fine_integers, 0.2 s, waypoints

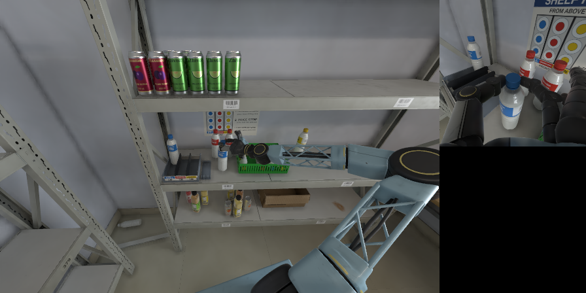R 773 -53 1149, 87 45 -22, 46 -89 0, 22, tips 0 -24 175, 30 115 165, 0 22 177, -30 116 165. Base. Head -15 34. Camera 26 179 1650, 80 -22 -56, -27 -96 0
77329,-5280,114893,-21879,-5360,-17438,2234,0,-2354,17487,3034,11466,16474,0,2210,17726,-3034,11570,16458,0,0,0,-2699,5945

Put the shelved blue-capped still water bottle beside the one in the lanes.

77341,-5298,115695,-21878,-5361,-17441,726,0,523,16152,3034,10677,16969,0,-2198,15328,-3034,10786,16994,2,-1,1,-2700,5952
